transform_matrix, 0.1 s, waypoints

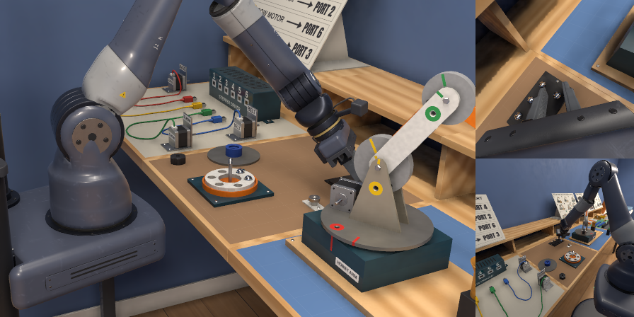R 526 -247 43, 39 -52 -76, -80 -61 1, 30. Camera -446 -1011 573, 60 71 -38, 77 -63 3
matrix: 0.465 -0.796 0.387 0.526 -0.606 -0.605 -0.517 -0.247 0.646 0.005 -0.764 0.043; gripper: 0.030

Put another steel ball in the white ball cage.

matrix: 0.464 -0.795 0.390 0.526 -0.608 -0.606 -0.512 -0.247 0.644 0.001 -0.765 0.037
